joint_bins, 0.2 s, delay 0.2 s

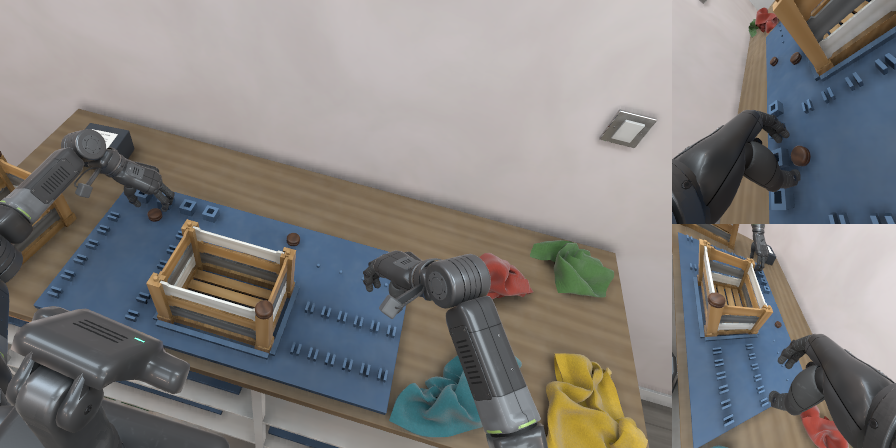R joints 143 73 -110 107 116 -73 -10, 440 -303 265, 0 0 -100, 71 70 0, 44, tips 15 17 124, 24 76 125, 7 76 125, -10 40 66, -21 39 59. L joints 88 41 -70 50 108 -76 -73, 644 311 72, 13 3 -99, -26 97 0, 52, tips 15 -13 125, 24 -80 125, 7 -80 125, -10 -40 66, -22 -39 59. Torso joints 206. Base. Camera -29 -242 1003, 64 7 -77, 24 -96 11

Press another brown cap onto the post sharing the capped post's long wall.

128 128 128 128 128 128 128 118 128 128 128 128 128 128 128 128 128 128 128 128 128 128 128 128 127 128 126 128 127 126 138 128 128 128 128 128 128 128 128 128 128 128 128 128 128 128 128 128 128 128
